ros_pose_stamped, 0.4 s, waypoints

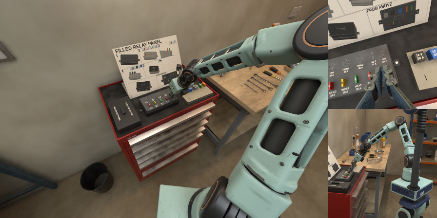R 576 150 71, 43 28 -86, 56 -83 0, 3. Camera -6 141 609, 65 6 -75, 9 -100 0
pose: {position: {x: 0.5765, y: 0.1499, z: 0.0713}, orientation: {x: -0.921, y: -0.284, z: -0.255, w: 0.076}}
gripper: {position: 0.0034}

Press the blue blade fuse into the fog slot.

pose: {position: {x: 0.5760, y: 0.1489, z: 0.0583}, orientation: {x: -0.924, y: -0.283, z: -0.245, w: 0.075}}
gripper: {position: 0.0000}
